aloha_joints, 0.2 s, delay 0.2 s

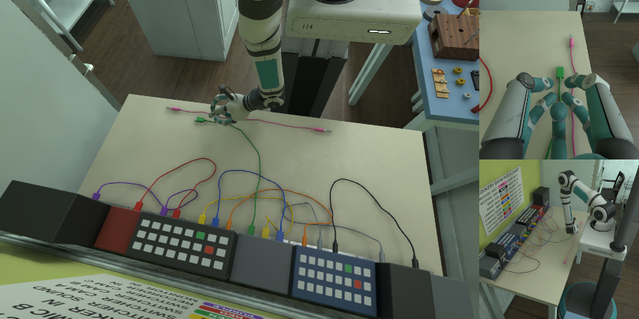R joints 27 64 132 53 -64 160, 302 -321 56, 3 -82 -58, -60 44 -66, 25, tips 0 -28 146, 27 -9 147, 7 10 147, 12 -17 93, -12 -4 147. Torso joints 856. Base. Camera 762 -85 735, -39 -15 -91, -21 97 -7
[0.463, 1.123, 2.300, 0.926, -1.111, 2.795, 0.16, 0.000, -0.028, 0.146, 0.027, -0.009, 0.147, 0.007, 0.010, 0.147, 0.012, -0.017, 0.093, -0.012, -0.004, 0.147, 0.856, 0.000, 0.000, 0.000]

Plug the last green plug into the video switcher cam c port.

[0.488, 1.163, 2.263, 0.905, -1.118, 2.792, 0.16, 0.000, -0.028, 0.147, 0.027, -0.009, 0.146, 0.007, 0.010, 0.147, 0.012, -0.017, 0.093, -0.012, -0.004, 0.147, 0.856, 0.000, 0.000, 0.000]
